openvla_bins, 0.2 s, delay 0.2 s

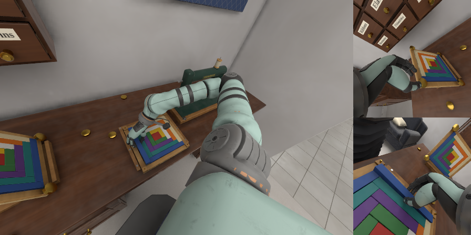R -169 111 516, -14 68 72, -79 36 -50, 15, tips 13 25 104, 20 53 106, 5 53 105. L -399 86 120, -18 64 75, 79 55 -27, 25, tips 12 -21 104, 20 -59 105, 5 -58 105. Base. Head -54 41. Camera 523, 18 -64 -75

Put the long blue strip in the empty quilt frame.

128 128 128 128 128 128 61 127 127 128 128 130 128 128 130 128 128 128 128 128 128 128 79 128 128 128 128 128 128 128 128 128 128 128 128 128 128
